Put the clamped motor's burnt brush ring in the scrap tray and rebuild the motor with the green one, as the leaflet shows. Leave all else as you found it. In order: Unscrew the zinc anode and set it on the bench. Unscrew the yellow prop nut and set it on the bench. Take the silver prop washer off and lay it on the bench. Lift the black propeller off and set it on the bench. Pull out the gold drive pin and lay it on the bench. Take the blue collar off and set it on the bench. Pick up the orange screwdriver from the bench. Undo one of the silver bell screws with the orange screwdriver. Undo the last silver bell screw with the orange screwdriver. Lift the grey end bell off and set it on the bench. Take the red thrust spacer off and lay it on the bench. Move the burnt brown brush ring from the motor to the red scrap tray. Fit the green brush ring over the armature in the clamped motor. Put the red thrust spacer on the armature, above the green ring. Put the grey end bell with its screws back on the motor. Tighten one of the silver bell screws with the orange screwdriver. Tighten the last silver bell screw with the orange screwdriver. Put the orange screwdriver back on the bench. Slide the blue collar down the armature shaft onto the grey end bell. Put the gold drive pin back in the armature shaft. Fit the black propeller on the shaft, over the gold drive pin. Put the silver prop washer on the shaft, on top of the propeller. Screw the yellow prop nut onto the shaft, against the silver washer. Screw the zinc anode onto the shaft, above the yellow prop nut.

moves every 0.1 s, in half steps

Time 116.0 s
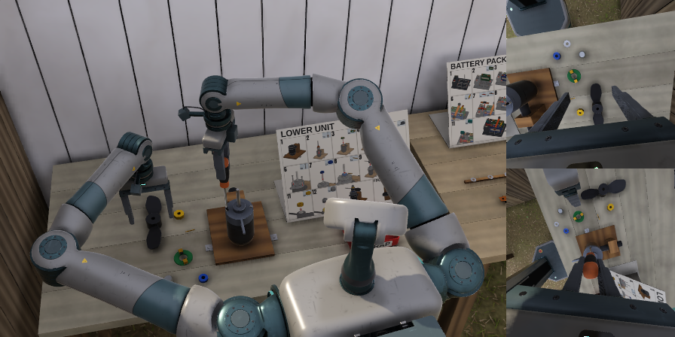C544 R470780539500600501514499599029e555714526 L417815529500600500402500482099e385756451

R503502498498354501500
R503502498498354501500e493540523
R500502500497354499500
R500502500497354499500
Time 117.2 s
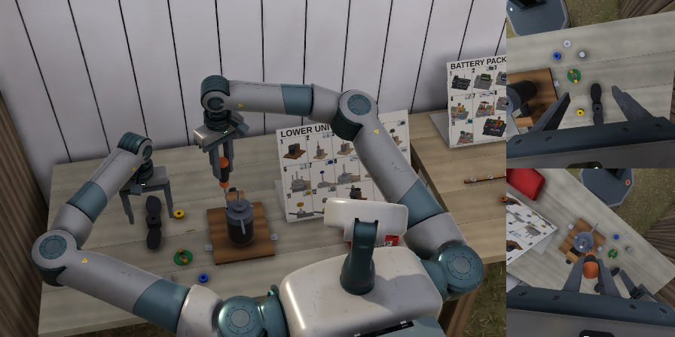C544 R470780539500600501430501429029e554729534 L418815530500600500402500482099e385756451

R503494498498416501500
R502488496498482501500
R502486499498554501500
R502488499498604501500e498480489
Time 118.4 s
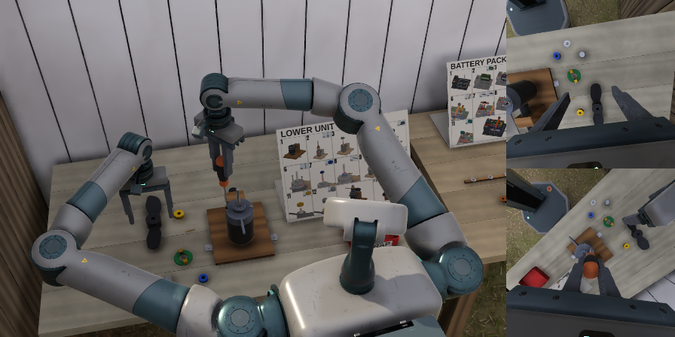C544 R470779539500600500429500570029e555721530 L418815530500600500402500482099e385756451

R502496499500644500500
R502498499500644500500
R502498499500644500500e492470477
R505498497501644502500
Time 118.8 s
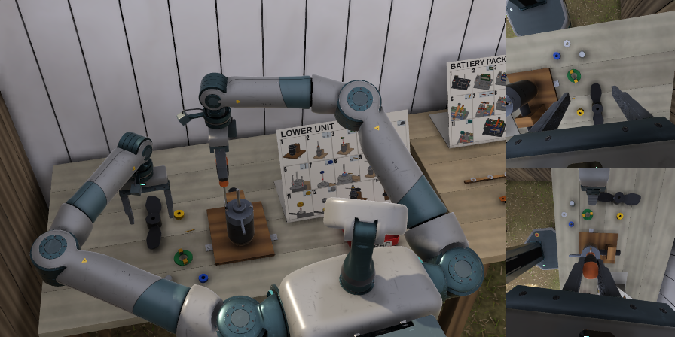C544 R470779539500600500504500600029e555717527 L417815530500600500402500482099e385756451

R505496497501644502500
R505496497501644502500
R502496499500644500500
R502496499500644500500e486470466
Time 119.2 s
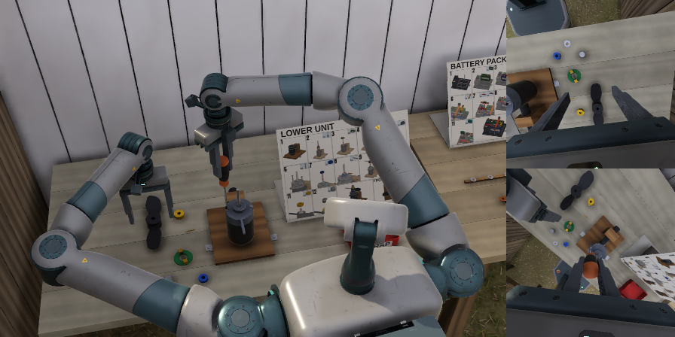C544 R470779538500600500570500572029e555710523 L418815530500600500402500482099e385756451

R502498499500646500500
R505496497501646502500
R507496496501644502500
R503496498500636500500
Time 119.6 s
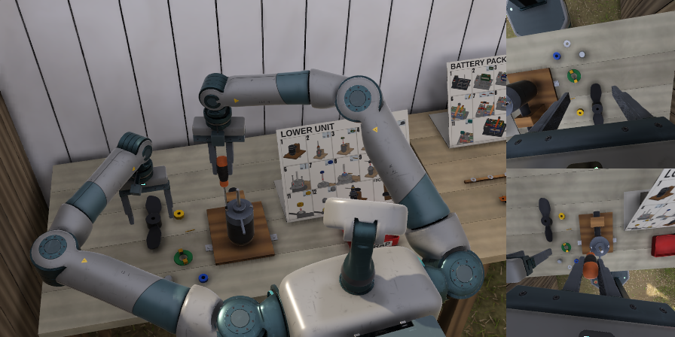C544 R470779538500600500600500496029e553704517 L417815530500600500402500482099e385756451

R502498499500598500500
hold
R502498499500518500500
hold
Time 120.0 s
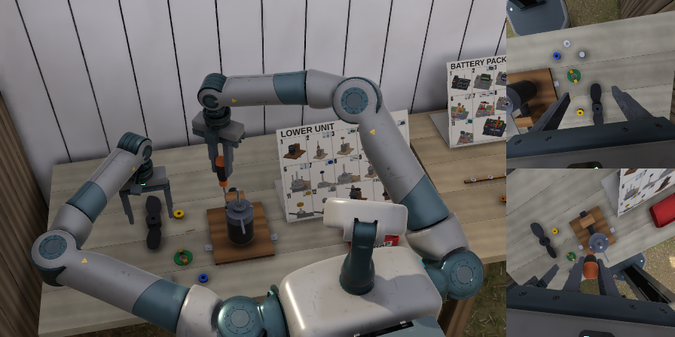C544 R470779539500600500589500454029e552702514 L417815530500600500402500482099e385756451

hold
hold
hold
R503506498500508500500
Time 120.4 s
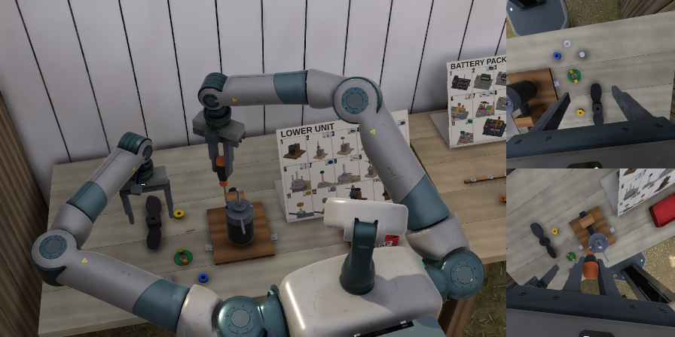C544 R470779539500600500589500454029e552702514 L418815530500600500402500482099e385756451

R504514500500514500500
R506514498500514500500
hold
R503504498500504500500
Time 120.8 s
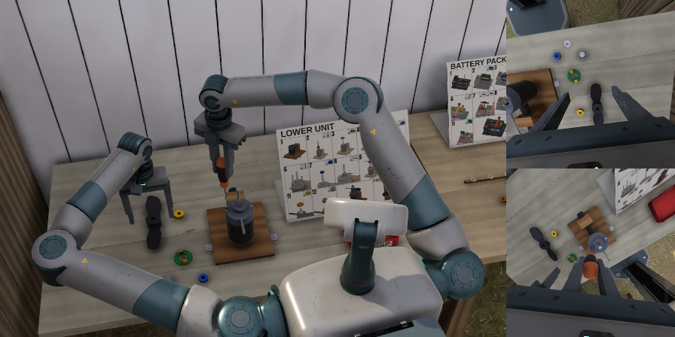C544 R470780539500600500586500448029e552702514 L418815529500600500402500482099e385756451

hold
hold
hold
R503504498500452500500
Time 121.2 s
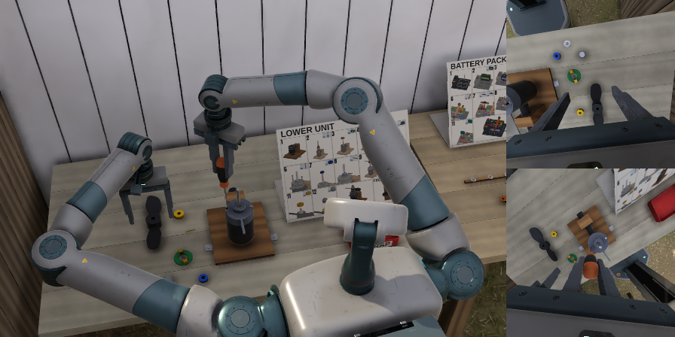C544 R470780539500600500585500448029e552702514 L418815530500600500402500482099e385756451

R503504498500406500500e503526527
R505504497500370500500
R505504497500358500500
R505504497500354500500
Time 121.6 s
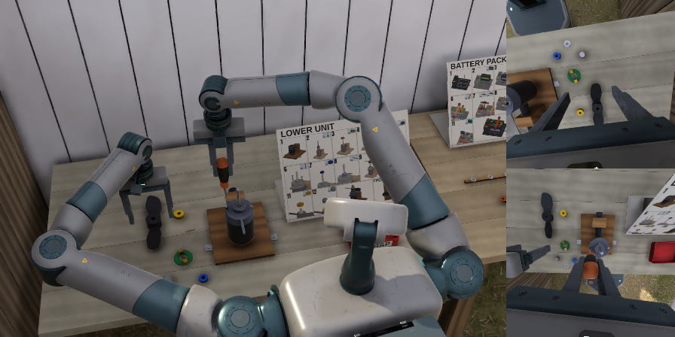C544 R470780538500600501599500516029e553705518 L418815530500600500402500482099e385756451

R505504497500354500500
R503504501497354499500
R503504501497354499500e499544532
R503504501497354499500
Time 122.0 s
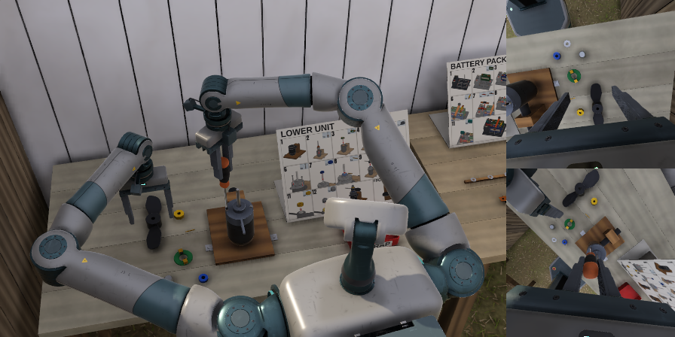C544 R470780539501600500554499584029e555712524 L418815530500600500402500482099e385756451

R504504500498354501500
R503504501498354501500
R504504500498354501500
R503504501498354501500
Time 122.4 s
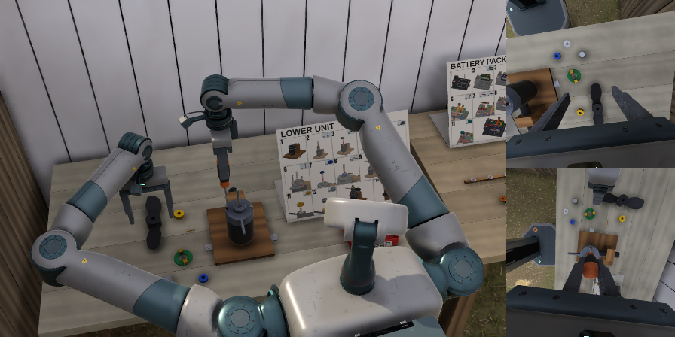C544 R470780539500600501474500597029e555717528 L418815530500600500402500482099e385756451

R502504496500354500500
R502504496500354500500e492538517
R502504496500354500500
R502504499497354499500
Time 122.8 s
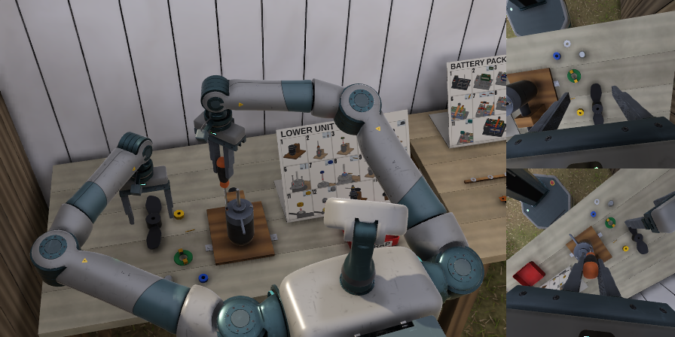C544 R470780539500600501416499555029e555722531 L418815530500600500402500482099e385756451

R502504499497354499500
R502504499497354499500
R502504499497354499500e489530509
R502504499497354499500
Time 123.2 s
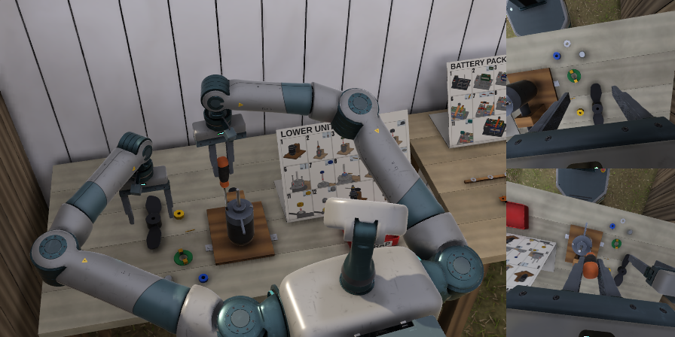C544 R470780539500600501406500465029e554728533 L418815530500600500402500482099e385756451

R500502496499364498500
R501496494500416500500
R501488494500482500500
R502486496498554501500
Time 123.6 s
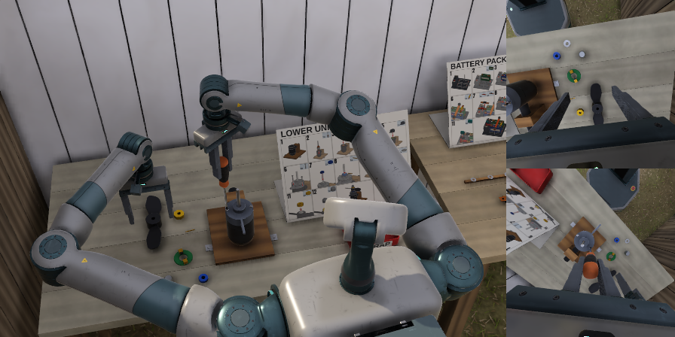C544 R470780539501600501431501428029e553730534 L417815530500600500402500482099e385756451

R503488498498602501500
R504494500498630501500
R505496497501640502500
R503496498501644502500e502474489
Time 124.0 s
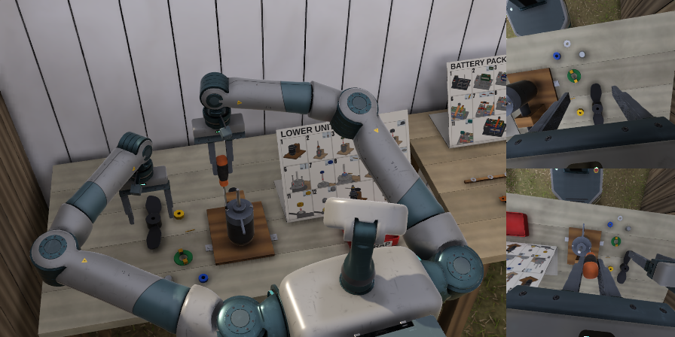C544 R470779539500600500400500495029e554727533 L418815530500600500402500482099e385756451

R503498498500644500500
R502498499500644500500
R502498499500644500500
R505498497501644502500e502472485
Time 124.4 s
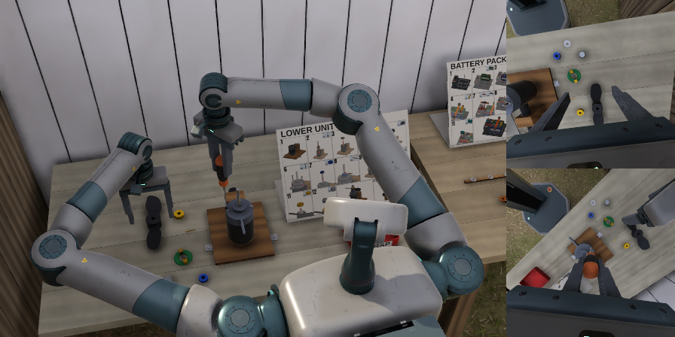C544 R470779539501600500429501571029e554722530 L418815530500600500402500482099e385756451

R506496498501644502500
R505496497501644502500
R504496495501644502500
R501498497500644500500e494472475
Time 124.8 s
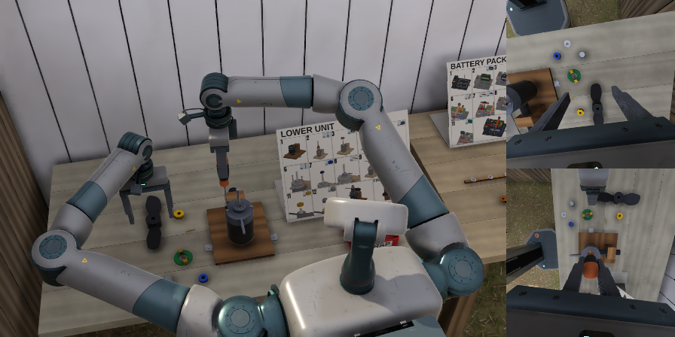C544 R470779538500600500505500600029e555716528 L418815530500600500402500482099e385756451

R502498499500644500500
R502496499500646500500
R505496497501646502500
R505496497501644502500e491466470
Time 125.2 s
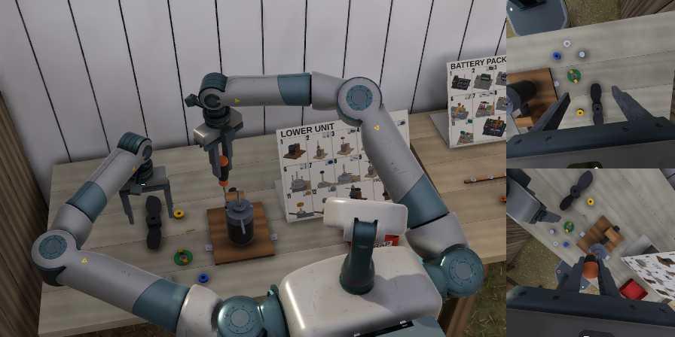C544 R470779538500600500578500563029e554711523 L417815530500600500402500482099e385756451

R505498497501644502500
R502496499500644500500
R502496499500644500500
R502496499500644500500
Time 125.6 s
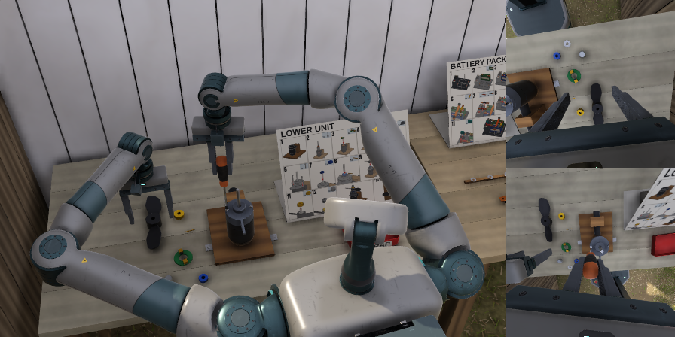C544 R470779538500600500599500485029e553705518 L418815530500600500402500482099e385756451

R503498501500636500500e480476461
R504498500500598500500
R504498500500554500500
hold
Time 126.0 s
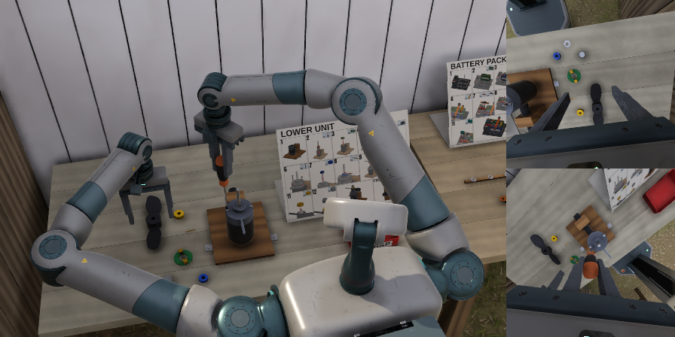C544 R470779539500600500577500437029e551701512 L418815529500600500402500482099e385756451

hold
hold
hold
R502504496500508500500
R502512496500514500500e496512509
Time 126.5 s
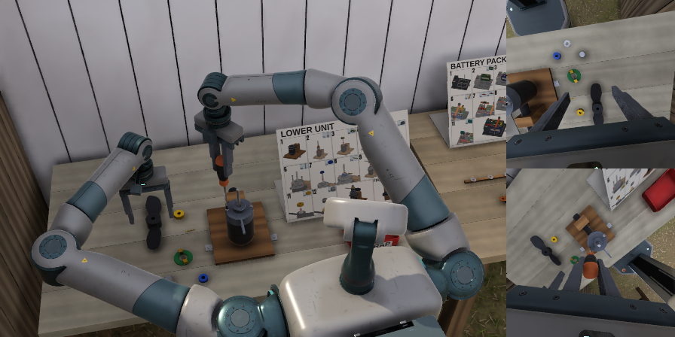C544 R470779539500600500577500436029e551700512 L418815530500600500402500482099e385756451

R502512496500514500500e499514510
hold
hold
hold
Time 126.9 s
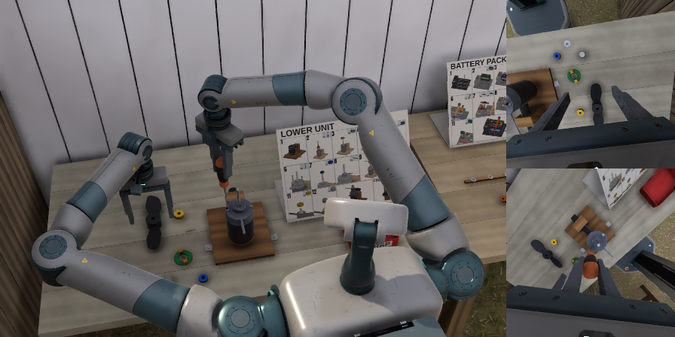C544 R470780539500600500572500431029e551701513 L418815530500600500402500482099e385756451

hold
R504504495500454500500
R504504495500408500500
R506504498498370501500
R504504500497358499500
